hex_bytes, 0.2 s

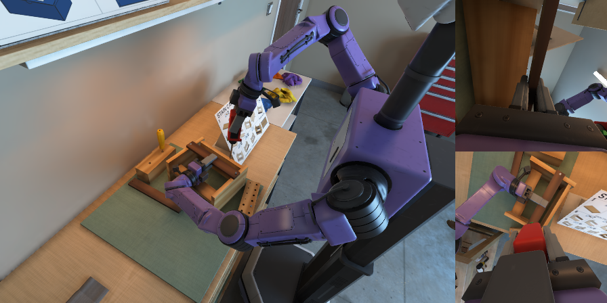R 65 489 633, -26 96 0, 0 0 100, 46. L 3 729 692, 62 0 78, 0 -100 -1, 16. Base. Camera 874, 6 70 71, 100 -9 0

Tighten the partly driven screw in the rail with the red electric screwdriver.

70677A90A7F67FB7E59D6800800800800800800FF1800800800
